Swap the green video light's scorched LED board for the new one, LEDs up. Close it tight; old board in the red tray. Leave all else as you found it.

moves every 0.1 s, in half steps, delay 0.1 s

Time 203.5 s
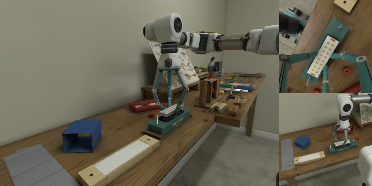C513 R526547389501600497426503567035t500469699i518510698m483511698e582483459

R540480461
R528490473504498501500
hold
hold
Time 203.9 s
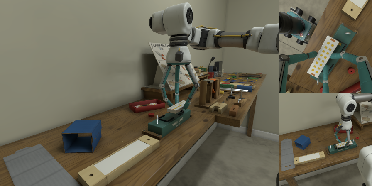C513 R533542383500600500426500567035t500469699i518510698m483511698e580478457

R501498496
hold
hold
R478504516499502506500
R459512533500502512500
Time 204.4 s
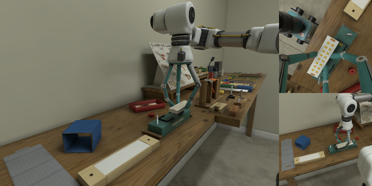C513 R533542383500600500425500566035t500469699i518510698m483511698e580478457

R454526536499502514500
R468536526500502512500
R483534513
R493526503499500506500
